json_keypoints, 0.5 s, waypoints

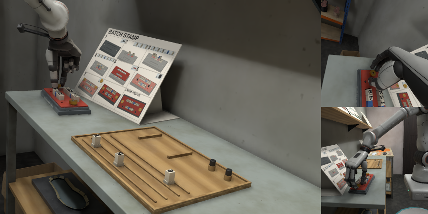R 509 262 56, 2 2 -100, 57 82 3, 35, tips 21 39 177, 34 94 178, 8 95 178, -14 57 85, -31 57 77. Base. Camera 16 -1037 388, 58 76 -27, 81 -58 12
{"arm": {"points": [506.6, 260.1, 175.6, 493.7, 240.0, 54.8, 525.1, 284.7, 56.4], "thumb": [20.9, 38.8, 176.7], "index": [34.1, 94.5, 177.8], "middle": [8.4, 94.9, 177.9], "ring": [-14.1, 57.3, 85.3], "little": [-31.4, 56.9, 77.0]}, "base": [0.0, 0.0, 0.000]}

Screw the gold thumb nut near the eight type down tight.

{"arm": {"points": [510.2, 280.7, 177.2, 497.3, 261.8, 56.4, 528.4, 306.1, 58.3], "thumb": [21.2, 38.4, 176.7], "index": [34.1, 93.5, 178.5], "middle": [8.4, 95.4, 177.9], "ring": [-14.0, 57.3, 91.8], "little": [-30.8, 56.3, 81.7]}, "base": [0.1, 0.0, 0.000]}
